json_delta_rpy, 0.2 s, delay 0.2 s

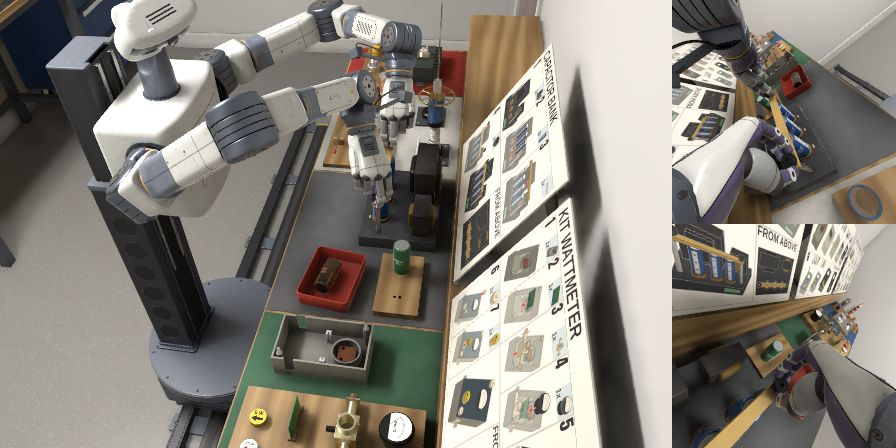R 524 -82 143, 0 0 -100, 43 -90 0, 17, tips 11 30 124, 25 60 125, 7 64 126, -11 43 56, -22 42 51. L 525 120 142, 0 0 -100, -4 100 0, 17, tips 19 -29 124, 24 -62 126, 5 -60 125, -10 -43 56, -22 -42 51. Base. Camera 673 -1024 986, -18 70 -69, 98 19 -7

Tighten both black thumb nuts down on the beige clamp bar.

{"right": {"position": {"x": 0.1, "y": -0.1, "z": 4.8}, "grip": 0.60, "thumb": {"thumb_x": 4.6, "thumb_y": -20.3, "thumb_z": -0.1}, "index": {"index_x": -1.0, "index_y": 19.4, "index_z": -0.2}, "middle": {"middle_x": -1.5, "middle_y": 16.0, "middle_z": -0.2}, "ring": {"ring_x": 0.3, "ring_y": -1.4, "ring_z": 4.2}, "little": {"little_x": -0.5, "little_y": -1.0, "little_z": 3.1}}, "left": {"position": {"x": 0.0, "y": -0.4, "z": 5.2}, "grip": 0.62, "thumb": {"thumb_x": -2.3, "thumb_y": 21.9, "thumb_z": -0.7}, "index": {"index_x": 0.0, "index_y": -17.2, "index_z": -0.1}, "middle": {"middle_x": 1.0, "middle_y": -19.2, "middle_z": -0.1}, "ring": {"ring_x": 0.1, "ring_y": 1.2, "ring_z": 4.2}, "little": {"little_x": -0.4, "little_y": 1.0, "little_z": 2.9}}}
